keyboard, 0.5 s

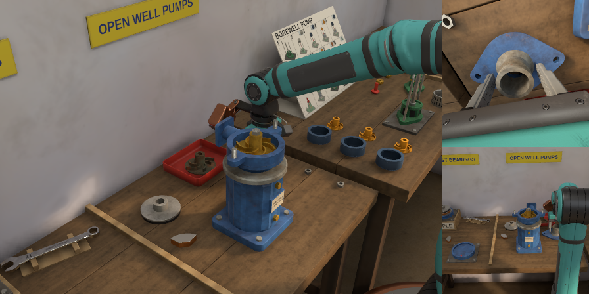R 107 695 1049, 0 100 0, -63 0 -78, 73. Camera 1480, 0 53 85, 100 1 0

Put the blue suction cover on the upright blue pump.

> r4 x29
